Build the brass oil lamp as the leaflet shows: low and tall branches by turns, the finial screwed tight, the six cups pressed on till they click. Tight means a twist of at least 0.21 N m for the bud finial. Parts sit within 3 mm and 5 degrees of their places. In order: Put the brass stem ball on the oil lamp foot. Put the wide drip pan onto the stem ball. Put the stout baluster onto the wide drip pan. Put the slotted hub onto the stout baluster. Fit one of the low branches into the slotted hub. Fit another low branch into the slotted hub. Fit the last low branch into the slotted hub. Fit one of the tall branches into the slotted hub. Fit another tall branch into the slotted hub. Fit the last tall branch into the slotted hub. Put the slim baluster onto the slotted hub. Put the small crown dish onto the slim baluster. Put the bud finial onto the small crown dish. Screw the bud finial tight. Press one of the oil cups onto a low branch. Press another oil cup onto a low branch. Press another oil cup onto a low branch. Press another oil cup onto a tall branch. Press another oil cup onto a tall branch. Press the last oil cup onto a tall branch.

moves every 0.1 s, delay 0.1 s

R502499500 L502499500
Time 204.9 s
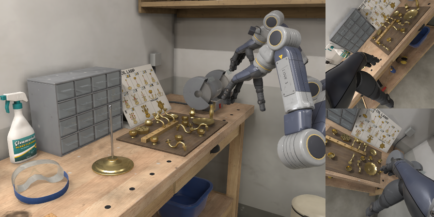C517 R579558589500600500433500574096t515488623i521606624m504606625r487607622l472604602e639570561 L561570497500600500567500426096t515512623i521394624m504394625r487393622l472396602e583582434

hold
Ri501500500r500489501l500498501
Ri502500500m501500500r500458494l502476507
Rm502500500r502436467l506446496
Rm502500500r503448447l507438468
Ri501500500r502476454l504461454
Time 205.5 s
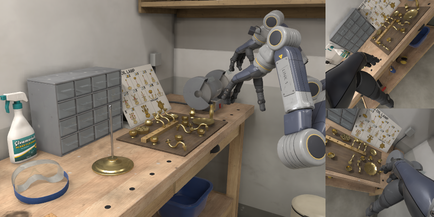C517 R579558589500600500433500574096t515488623i523605624m505606625r488551604l476565606e639570561 L561570497500600500567500426096t515512623i521394624m504394625r487393622l472396602e583582434

Rr501496475l502487462
Rr500500493l500501484
Rl501500495
R502498500r500500498 L501497500
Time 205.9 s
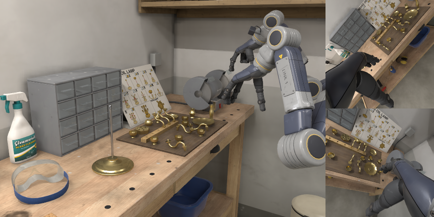C517 R579558589500600500433500574096t515488623i524605624m506606625r490540568l478539562e639570561 L561570496500600500567500426096t515512623i521394624m504394625r487393622l472396602e583582434

R502493500l501500498e500493500 L502492500e500494500
R502486500e500486500 L502486500e501487500
R502479500l500500499e500480500 L502480500e501482500
R502475499e499476500 L502475499e499477500
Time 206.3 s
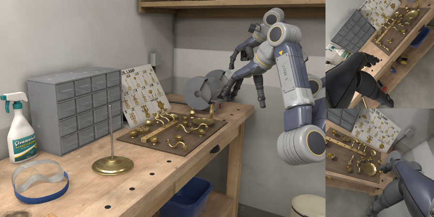C517 R579553589500600500433500574096t515488623i524605624m506606625r490540566l479539560e639565561 L561566497500600500567500426096t515512623i521394624m504394625r487393622l472396602e583576434

R502472499e499474500 L502472500e497476502
R502476500e499476500 L502476500e498478502
R501479500e500479500 L502479500e500480500
R501480500e500480500 L502479500e500480500
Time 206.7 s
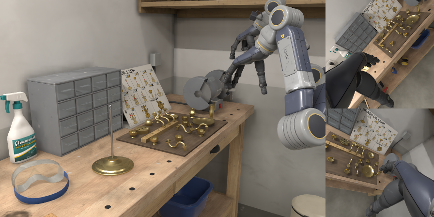C517 R579542589500600500433500574096t515488623i524605624m506606625r490540566l479539560e638554561 L561555496500600500568500426096t515512623i521394624m504394625r487393622l472396602e582566434

R502478500e500479500 L502478500e500480501
R503477500e500478500 L502477500e500479501
R502478500e500478500 L502477500e500479500
R502478500e500478500 L502477500e500479500
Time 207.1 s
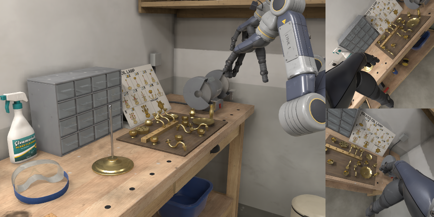C517 R579533589500600500433500574096t515488623i524605624m506606625r490540566l479539560e638545561 L561545496500600500567500426096t515512623i521394624m504394625r487393622l472396602e582556434

R502478500e500479500 L501478500e500479500
R502479500e500480500 L501480500e502480499
R502484500e501484500 L502484500e504484499
R502490500e501490499 L503490500e504491500
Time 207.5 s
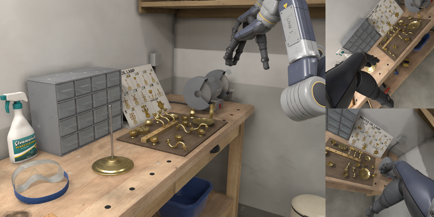C517 R579524589500600500433500574096t515488623i524605624m506606625r490540566l479539560e638536561 L561536497500600500567500426096t515512623i521394624m504394625r487393622l472396602e583547434

Re501496500
hold
hold
L501498500
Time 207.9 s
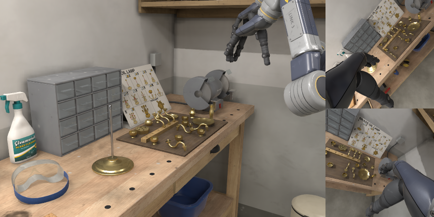C517 R579522589500600500433500574096t515488623i524605624m506606625r490540566l479539560e639535561 L561535497500600500567500426096t515512623i521394624m504394625r487393622l472396602e583547434

hold
B501501501
B506504505
B513509511
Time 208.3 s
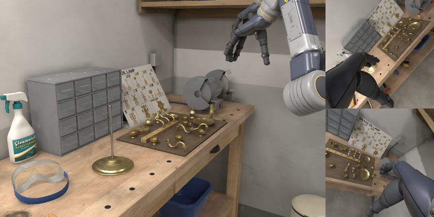C517 R579522589500600500432500574096t515488623i524605624m506606625r490540566l479539560e637535561 L561534496500600500568500426096t515512623i521394624m504394625r487393622l472396602e582547434

B520515519
B527521525
R496501499 B534526531
B539530536
